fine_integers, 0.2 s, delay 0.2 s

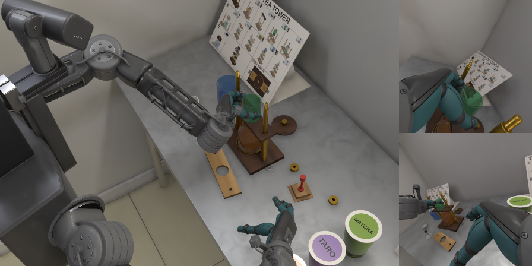R 391 -352 1003, 7 82 -57, 100 -9 0, 96, tips 15 -12 123, 21 106 124, 4 106 125, -13 107 122. L 637 -85 1003, 82 -21 -53, -25 -97 0, 72, tips 15 -3 124, 21 -90 125, 4 -90 125, -13 -91 121. Base. Camera -23 -696 2010, 38 50 -78, 73 -68 -8
39116,-35161,100340,-17247,-15852,-9013,9600,1494,-1204,12306,2109,10566,12424,397,10634,12532,-1252,10669,12162,63739,-8520,100324,26282,-3349,14587,7181,1476,-327,12436,2117,-9016,12525,394,-8999,12540,-1280,-9079,12136,0,0,0

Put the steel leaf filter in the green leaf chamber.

39125,-35135,100347,-17247,-15846,-9004,9600,1492,-1200,12307,2113,10562,12425,393,10631,12533,-1256,10666,12164,61348,-7977,101811,26269,-3362,14598,7163,1474,-364,12438,2114,-9093,12516,397,-9013,12539,-1286,-9099,12135,-1,12,1
